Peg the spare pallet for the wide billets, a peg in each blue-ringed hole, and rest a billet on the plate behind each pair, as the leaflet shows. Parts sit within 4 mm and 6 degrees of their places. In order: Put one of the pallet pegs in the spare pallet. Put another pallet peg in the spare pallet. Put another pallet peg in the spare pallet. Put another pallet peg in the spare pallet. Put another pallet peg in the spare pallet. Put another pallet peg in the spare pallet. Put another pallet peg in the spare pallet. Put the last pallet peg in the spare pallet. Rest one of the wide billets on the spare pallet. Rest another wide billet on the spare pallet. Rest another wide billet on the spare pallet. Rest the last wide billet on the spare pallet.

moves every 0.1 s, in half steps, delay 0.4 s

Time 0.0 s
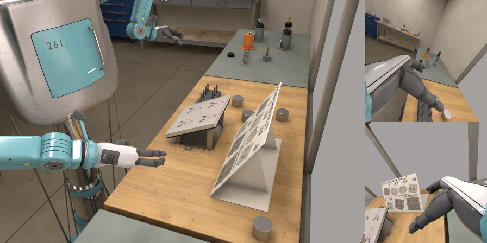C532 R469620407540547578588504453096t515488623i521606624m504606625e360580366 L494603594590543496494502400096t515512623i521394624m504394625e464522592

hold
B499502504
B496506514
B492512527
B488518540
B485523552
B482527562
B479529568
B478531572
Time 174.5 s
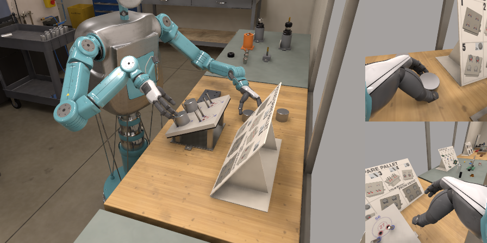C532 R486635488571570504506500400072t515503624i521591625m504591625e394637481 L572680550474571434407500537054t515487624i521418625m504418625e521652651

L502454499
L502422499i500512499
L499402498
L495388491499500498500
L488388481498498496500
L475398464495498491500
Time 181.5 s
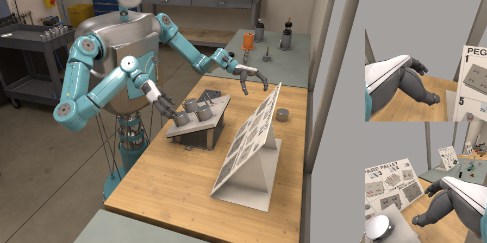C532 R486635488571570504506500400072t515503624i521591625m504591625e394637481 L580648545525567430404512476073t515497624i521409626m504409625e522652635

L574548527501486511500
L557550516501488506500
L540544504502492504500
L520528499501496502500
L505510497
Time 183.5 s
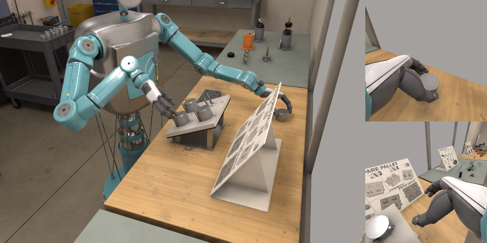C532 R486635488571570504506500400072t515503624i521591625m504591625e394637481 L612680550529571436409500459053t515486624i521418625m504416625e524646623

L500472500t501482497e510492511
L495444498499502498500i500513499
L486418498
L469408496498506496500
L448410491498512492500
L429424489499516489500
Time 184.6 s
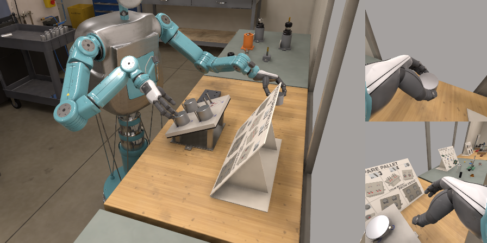C532 R486635488571570504506500400072t515503624i521591625m504591625e394637481 L597653549527568432405507469050t514485624i521420625m504419625e525648633

L401462486497522486500e487514518
L401462486497522486500e485514514
L398468485497522486500e486514512
L397472483496522484500e486514507
L397476483494522485500e485514506
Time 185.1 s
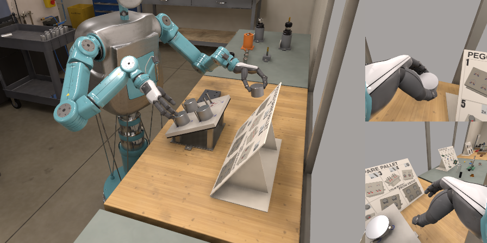C532 R486635488571570504506500400072t515503624i521591625m504591625e394637481 L571642545522562425403519487050t515485624i521420625m504419625e521653640

L397480483495524487500
L399488482497524486500
L403498482497522486500
L421514482495520487500
L446534483497516490500e478516518
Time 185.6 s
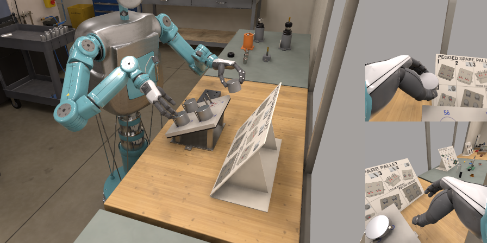C532 R486635488571570504506500400072t515503624i521591625m504591625e394637481 L544634541515557419405532505050t515485624i521421625m504419625e517657642

L475548486499510494500e482512523
L500548491e487508522
L511538495
L510522497
L504510500
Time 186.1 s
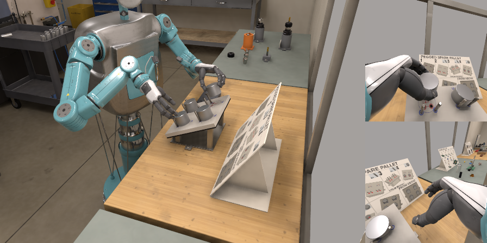C532 R486635488571570504506500400072t515503624i521591625m504591625e394637481 L526640537508554416411542518050t515485624i521421625m504419625e511661645

hold
hold
hold
hold
hold
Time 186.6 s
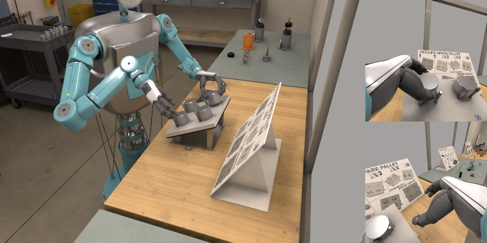C532 R486635488571570504506500400072t515503624i521591625m504591625e394637481 L527646536508554416411542518050t515485624i521421625m504419625e509662647

hold
L500506500
L498512501499502498500
L496514502
L496512500t502485498i499509499m500505500
L497508499t501495500i500503500m500502500
Lt500501500i500499500m500499500
Lt499501500i500499500m500499500
Lt499501500i500498500m500498500
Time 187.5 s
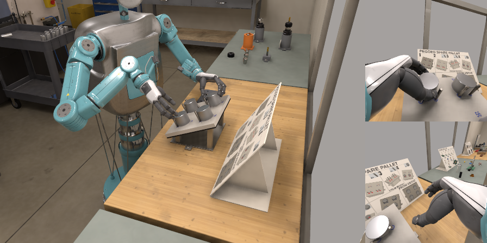C532 R486635488571570504506500400072t515503624i521591625m504591625e394637481 L527648536508553416412543519050t515485624i521421625m504419625e508663648

Lt499502500i500498500m500497500
Lt500507500i500494500m500494500
Li500495500m500496500
Lt500504500i500497500m500498500
hold
L499496503t500503500i500497500m500497500
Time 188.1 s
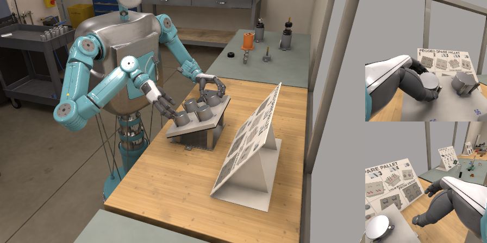C532 R486635488571570504506500400072t515503624i521591625m504591625e394637481 L527649536508553416412543519058t515489625i521417626m504415625e508663648

L492478515t500504500i500496500m500496500
L490460532
L507452553e526476538
L531456569e538460566
L555466577e538446588
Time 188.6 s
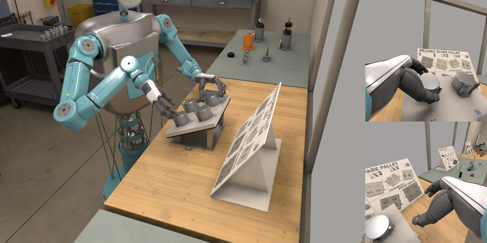C532 R486635488571570504506500400072t515503624i521591625m504591625e394637481 L526648536508553416412543519067t515494625i521412626m504412625e508663648

L567478578e530438597
L560488564e519442585
L546492546e510454560
L525496523e505474531
L509498509
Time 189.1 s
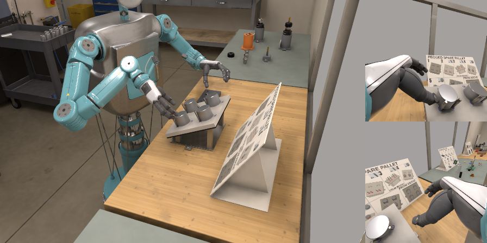C532 R486635488571570504506500400072t515503624i521591625m504591625e394637481 L536637554508553416412543519072t515497625i521410626m504409625e516652667

hold
hold
hold
hold
L501502497
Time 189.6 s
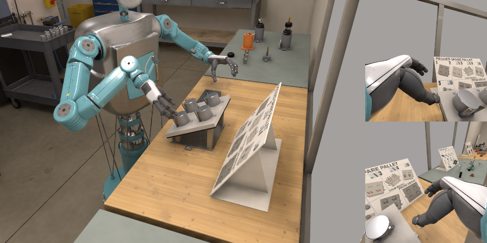C532 R486635488571570504506500400072t515503624i521591625m504591625e394637481 L542636561507553416412543519072t515497625i521410626m504409625e518645675

hold
L500502500
hold
hold
hold
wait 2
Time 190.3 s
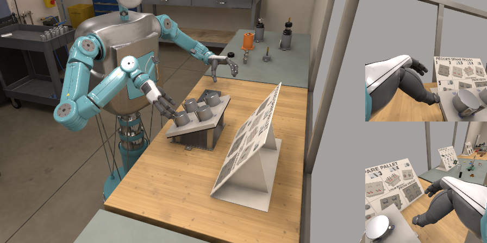C532 R486635488571570504506500400072t515503624i521591625m504591625e394637481 L542637561508553416412543519072t515497625i521410626m504409625e518646675

hold
hold
hold
hold
hold
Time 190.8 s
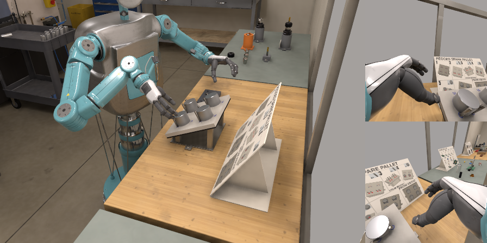C532 R486635488571570504506500400072t515503624i521591625m504591625e394637481 L542637561508553416412543519072t515497625i521410626m504409625e518646675

done
